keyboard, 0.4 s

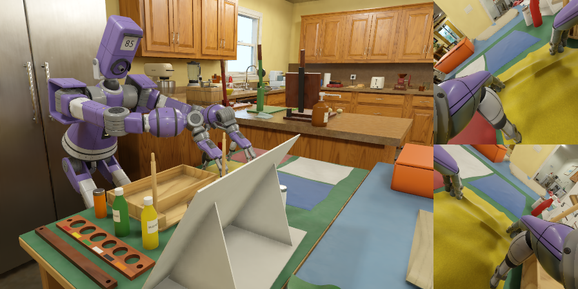R -7 406 1073, -4 100 4, 78 6 -62, 96, tips 15 -12 123, 21 106 124, 3 99 126, -12 107 121. L 105 406 1213, -5 100 3, -79 -6 62, 96, tips 15 12 123, 21 -106 124, 4 -105 125, -12 -106 122. Base. Camera 424, 0 26 97, 100 -1 0

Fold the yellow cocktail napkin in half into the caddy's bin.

R> d2 s2 middle 1 5 -2 L> d2 s1 middle 0 -1 -1
